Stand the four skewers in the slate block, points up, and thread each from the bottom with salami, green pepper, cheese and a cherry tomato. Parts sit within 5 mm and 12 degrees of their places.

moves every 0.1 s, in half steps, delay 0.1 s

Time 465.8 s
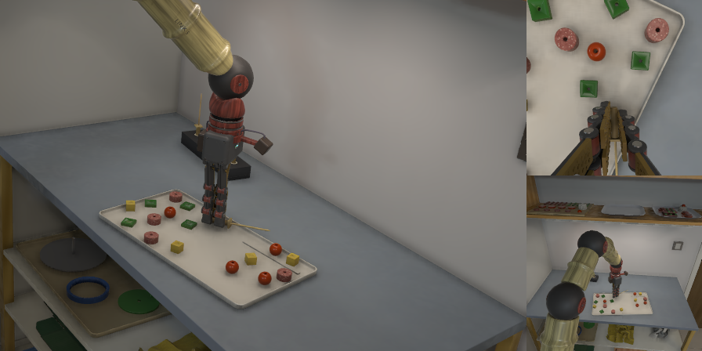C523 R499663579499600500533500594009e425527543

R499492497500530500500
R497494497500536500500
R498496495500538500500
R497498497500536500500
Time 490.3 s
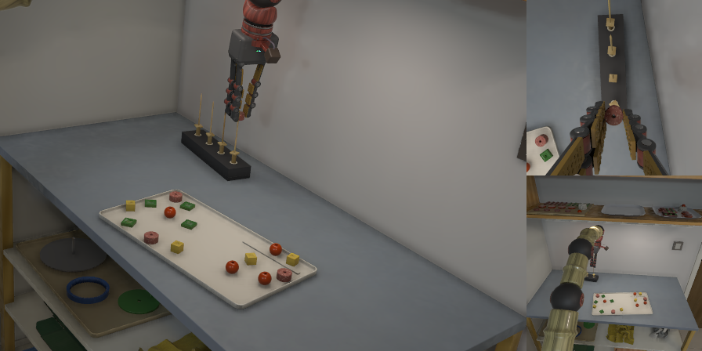C523 R505630643492599514585500552024e429544568

R499538497
R497556497
R498568495
R498570495
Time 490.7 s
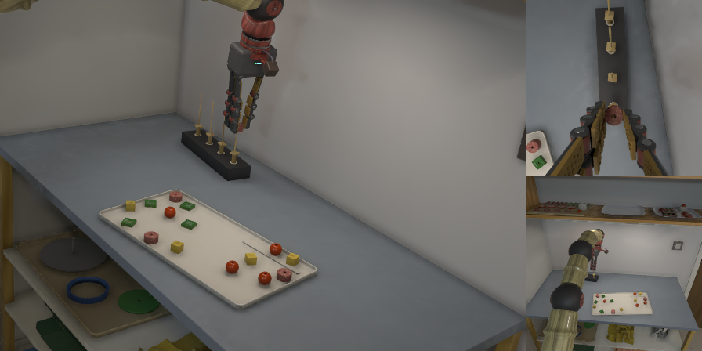C523 R505640643492599514585499553024e430547569

R498560495
R498546495
R496532494
R495522496500500500512
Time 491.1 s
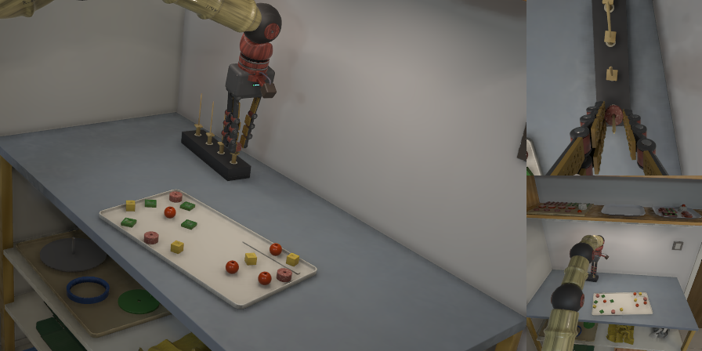C523 R505649642492599514585500553024e431551570

hold
R497502497
R497500497
R497494497
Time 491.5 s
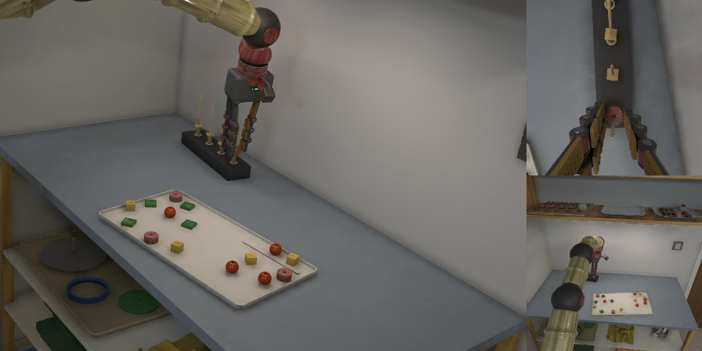C523 R505651642491599514585500553031e431551570

R499488497500500500500
hold
hold
R499496497
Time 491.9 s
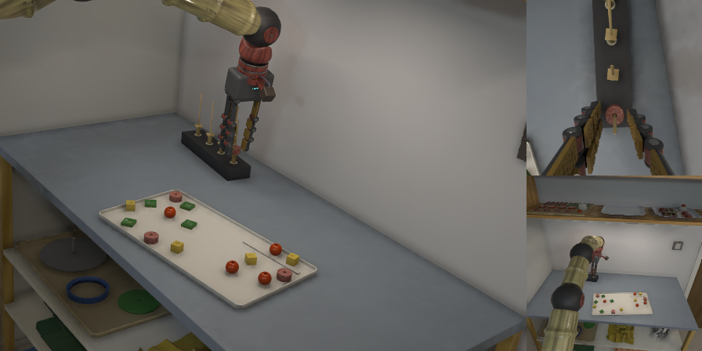C523 R505650642491599514585500553036e431551570

R499494497
R500484496
R502476490
R513472473
R524474456
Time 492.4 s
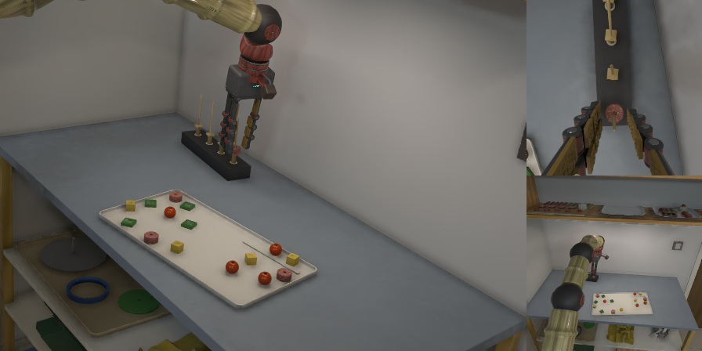C523 R506647641492599514585500553036e431549569

R530474445
R529476443500502500500
R515484441497514501500
R497492436495528502500
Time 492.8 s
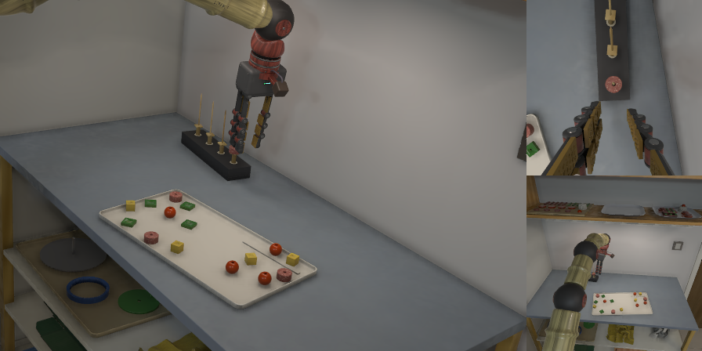C523 R512642630492599514586500551036e433545562

R476496424493542501500
R463498410493550501500
R449504400492550503500
R443508400492548503500
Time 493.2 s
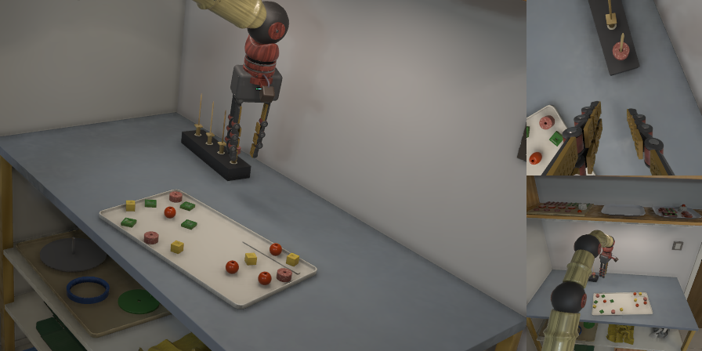C523 R507643613494599512598503522036e426531553

R442510404490552503500
R441508405490556503500
R443510406490558503500
R443510406490558503500
